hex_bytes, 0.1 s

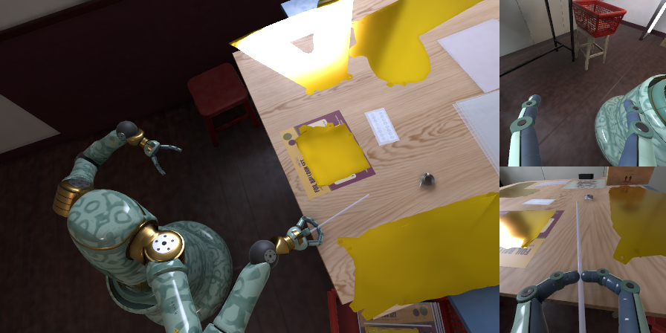R 79 745 129, 80 43 42, 47 0 -88, 1, tips 0 -8 84, 0 3 84. L -393 871 389, 72 54 -44, -53 0 -85, 83, tips 0 50 96, 0 -49 97. Camera 1521, -12 92 37, 99 13 0

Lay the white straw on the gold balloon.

8417FE7E3800800800FFF800800800800800800800800800800800800000800800800800800800
